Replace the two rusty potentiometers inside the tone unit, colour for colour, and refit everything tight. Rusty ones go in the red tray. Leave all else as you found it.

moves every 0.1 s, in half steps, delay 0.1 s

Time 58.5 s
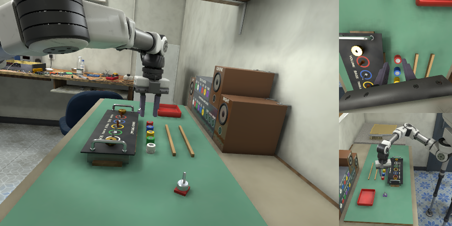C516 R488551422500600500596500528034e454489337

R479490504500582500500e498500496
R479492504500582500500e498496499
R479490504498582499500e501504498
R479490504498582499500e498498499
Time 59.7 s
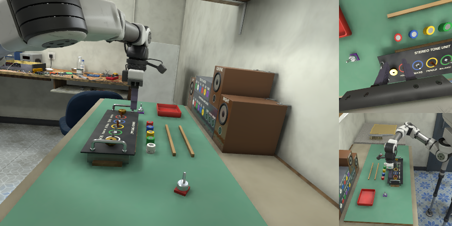C516 R474546425500600500505500400034e453487336

R478496506500582500500e500498500
R478496506500582500500e502502501
R476498505500582500500e502504501
R478500506500572500500e499496502
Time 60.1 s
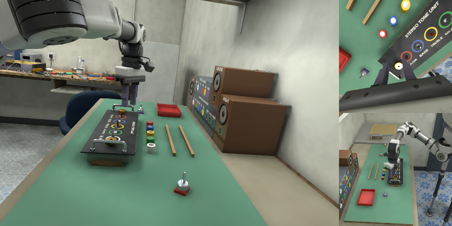C516 R469545426500600500448500415034e453487336

R482502504500556500500e494484501
R486514502500536500500e497492500
R492534501500516500500e504508501
R499540502
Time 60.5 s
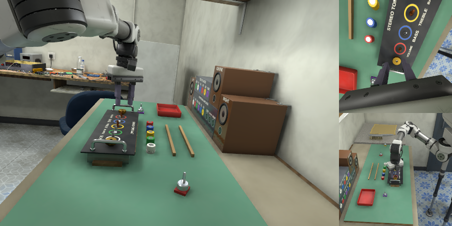C516 R465546427500600500417500444034e453486336

R500532500
R500518500
hold
hold
